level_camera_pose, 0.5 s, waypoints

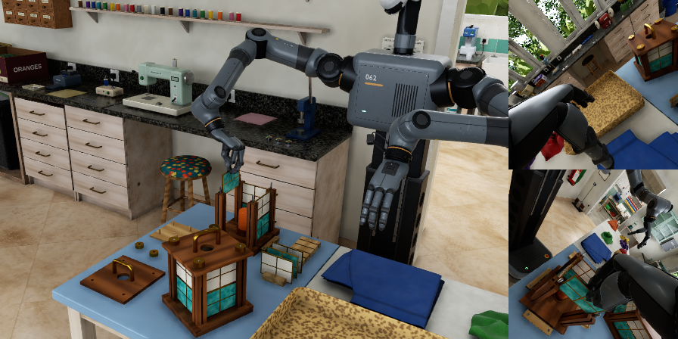R -54 590 1473, -3 99 -15, 89 -4 -45, 0, tips 17 40 123, 24 54 125, 6 53 124, -14 43 56. L 325 542 1092, 0 100 0, 53 0 85, 96, tips 17 13 122, 29 -106 123, 6 -107 125, -18 -107 121. Base. Camera 824, 1 37 93, 100 -3 0
R487647618497599485589496455000t500500500i500500500m500500500r500500500 L581635523500600500553500585096t500500500i500500500m500500500r500500500 B500500500

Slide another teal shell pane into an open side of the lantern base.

R487669618497599485589496455000t507537479i498478489m500484490 L581636523
